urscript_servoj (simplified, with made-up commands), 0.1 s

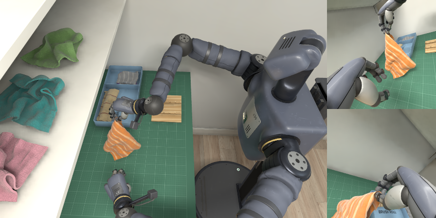R joints 103 14 -105 91 43 -87 106, 655 -36 1048, 37 -8 -92, 85 -36 38, 0, tips 17 42 123, 23 56 125, 7 54 125, -10 43 56, -22 42 51. L joints 104 53 -128 84 -3 36 104, 593 204 967, 1 -46 -89, -58 72 -38, 24, tips 14 -27 124, 24 -66 125, 7 -66 125, -10 -40 66, -22 -40 59. Torso joints 680. Base. Camera 426 546 1840, 3 -63 -78, -100 -5 0
right: servoj([1.7939, 0.2376, -1.8296, 1.5908, 0.7571, -1.5237, 1.8565])
right: rq_move(255)
right: set_thumb([0.017, 0.042, 0.123])
right: set_index([0.023, 0.056, 0.125])
right: set_middle([0.007, 0.054, 0.125])
right: set_ring([-0.010, 0.043, 0.056])
right: set_little([-0.022, 0.042, 0.051])
left: servoj([1.8232, 0.9268, -2.2274, 1.4654, -0.0610, 0.6325, 1.8177])
left: rq_move(191)
left: set_thumb([0.014, -0.027, 0.124])
left: set_index([0.024, -0.066, 0.125])
left: set_middle([0.007, -0.066, 0.125])
left: set_ring([-0.010, -0.040, 0.066])
left: set_little([-0.022, -0.040, 0.059])
set_torso([0.680])
set_base([0.000, 0.000, 0.0000])

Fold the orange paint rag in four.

right: servoj([1.7907, 0.2253, -1.8252, 1.5803, 0.7561, -1.5222, 1.8521])
right: rq_move(254)
right: set_thumb([0.016, 0.050, 0.120])
right: set_index([0.022, 0.051, 0.123])
right: set_middle([0.006, 0.049, 0.123])
right: set_little([-0.021, 0.042, 0.051])
left: servoj([1.8301, 0.9437, -2.2329, 1.4766, -0.0661, 0.6309, 1.8183])
left: rq_move(190)
left: set_thumb([0.015, -0.028, 0.124])
left: set_index([0.024, -0.067, 0.125])
left: set_little([-0.021, -0.040, 0.058])
set_base([0.000, 0.000, -0.0027])
